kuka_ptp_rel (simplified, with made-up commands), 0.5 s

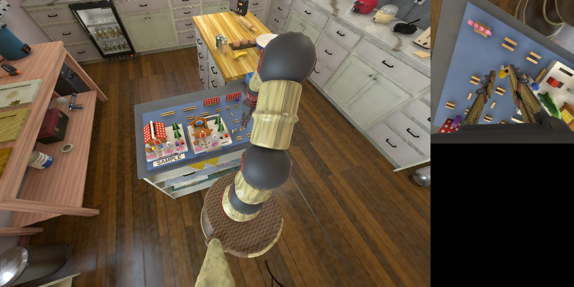R joints 48 8 33 99 0 40 -57, 368 -377 87, -1 0 -100, -16 99 0, 32. Torso joints 221. Base. Camera 28 146 836, 39 -31 -87, -62 -79 0

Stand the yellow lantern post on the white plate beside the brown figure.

PTP_REL {A1 0.01, A2 0.30, A3 0.25, A4 -0.06, A5 0.01, A6 -0.53, A7 -0.01}
GRIP(0.0)
